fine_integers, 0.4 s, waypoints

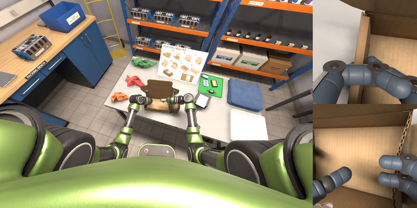R 519 -49 67, 30 38 -87, 7 -92 -38, 31, tips 0 -24 130, 12 24 131, -12 23 131. L 538 119 44, 49 12 -87, 1 -99 -13, 0, tips 0 9 144, 12 25 92, -12 -14 147. Base. Camera 88 4 873, 45 3 -89, 6 -100 0
51851,-4913,6730,-27099,-191,-4336,3064,0,-2420,12970,1151,2440,13121,-1152,2269,13068,53762,11881,4373,-29184,310,-7594,0,0,857,14409,1151,2490,9239,-1151,-1390,14723,0,0,0

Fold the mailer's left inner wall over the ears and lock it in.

51889,-4913,6135,-27020,-137,-4174,3352,0,-2435,12889,1152,2716,13219,-1151,2483,13164,53540,11880,2439,-29308,280,-7357,800,0,2262,14259,1152,1680,10483,-1151,-2388,14575,-5,-27,-8
